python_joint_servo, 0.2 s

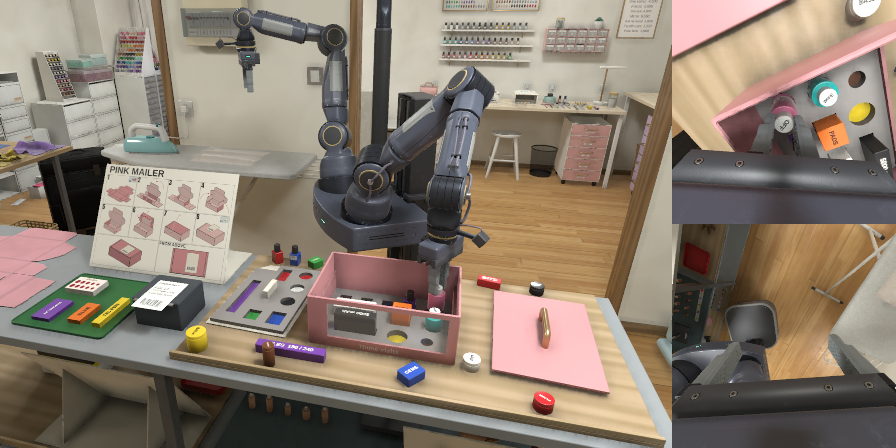R joints 26 -3 24 78 -19 103 -6, 344 -342 434, 0 0 -100, 0 -100 0, 110. L joints -28 -35 -97 106 -49 56 66, 44 592 99, 0 0 -100, 87 49 0, 22. Torso joints 564. Base. Camera 520 1418 655, -25 -88 -40, -96 27 0
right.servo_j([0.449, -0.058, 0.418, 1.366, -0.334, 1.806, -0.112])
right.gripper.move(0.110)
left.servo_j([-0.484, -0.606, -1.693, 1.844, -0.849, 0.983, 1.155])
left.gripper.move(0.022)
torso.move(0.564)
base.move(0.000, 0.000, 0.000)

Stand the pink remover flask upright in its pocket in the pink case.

left.servo_j([-0.492, -0.610, -1.704, 1.848, -0.857, 0.974, 1.160])
left.gripper.move(0.000)
